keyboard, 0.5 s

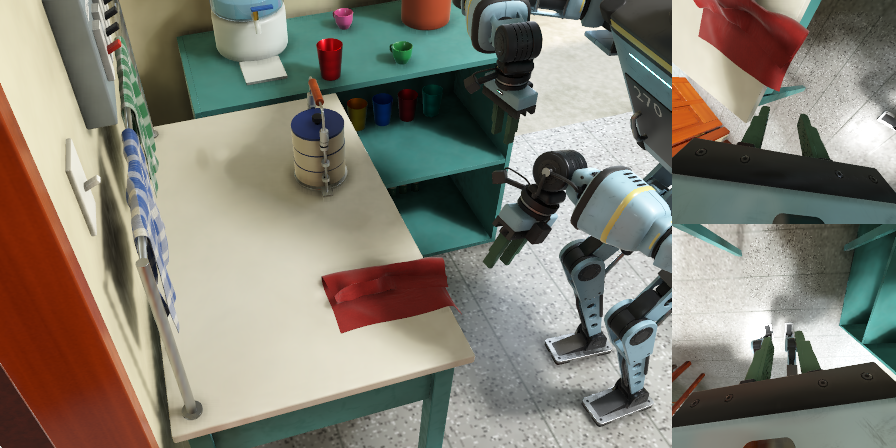R 322 836 1140, 1 100 0, -45 0 89, 30. L 276 922 861, -40 91 -13, 76 40 51, 40. Base. Camera 1145, -2 69 72, 100 3 0

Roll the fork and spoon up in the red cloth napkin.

L> a2 f9 w15 k11 e18 j4
